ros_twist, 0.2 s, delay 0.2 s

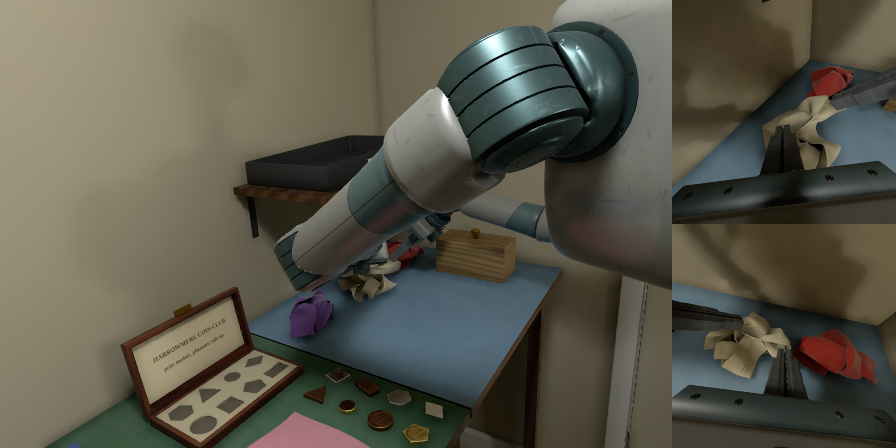R 836 -149 69, 60 35 -72, 50 -87 0, 2. L 838 -23 61, 73 -33 -60, -41 -91 0, 2. Base. Camera -258 605 589, 85 -44 -30, -48 -87 -8

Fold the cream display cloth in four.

right_twist: {linear: {x: -0.094, y: -0.019, z: 0.048}, angular: {x: 0.03, y: -0.10, z: 0.00}}
right_gripper: {position: 0.000}
left_twist: {linear: {x: -0.139, y: 0.018, z: 0.052}, angular: {x: 0.00, y: -0.05, z: 0.23}}
left_gripper: {position: 0.000}
cmd_vel: {linear: {x: 0.000, y: 0.000}, angular: {z: 0.00}}
